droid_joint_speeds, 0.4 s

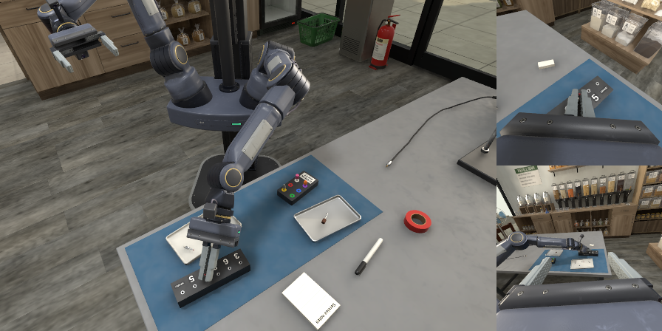R joints 9 -7 -16 107 63 66 77, 443 -246 378, 64 74 -22, 75 -66 -3, 110. L joints 4 75 29 47 94 -26 44, 826 93 49, 78 -11 -62, -14 -99 0, 5. Torso joints 419. Camera 1159 259 701, -73 -12 -68, -12 99 -4

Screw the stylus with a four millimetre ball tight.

[0.00, 0.00, 0.00, 0.00, 0.00, 0.00, 0.00, 0.00, 0.42, 0.31, 1.16, -0.36, 0.88, -0.31, -2.48, 0.98, 0.000]
